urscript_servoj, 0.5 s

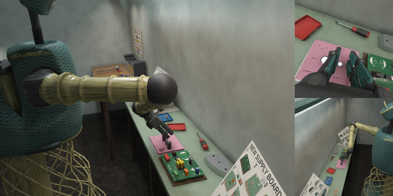R joints 95 32 57 128 32 73 111, 643 -41 88, 63 3 -78, 5 -100 1, 27. Torso joints 726. Camera 344 -1323 778, 14 93 -34, 98 -18 -7
servoj([1.6575, 0.5588, 0.9862, 2.2346, 0.5663, 1.2815, 1.9439])
rq_move(195)
set_torso([0.726])

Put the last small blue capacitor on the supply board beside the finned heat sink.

servoj([1.6371, 0.5545, 0.9782, 2.2210, 0.5418, 1.2653, 1.9469])
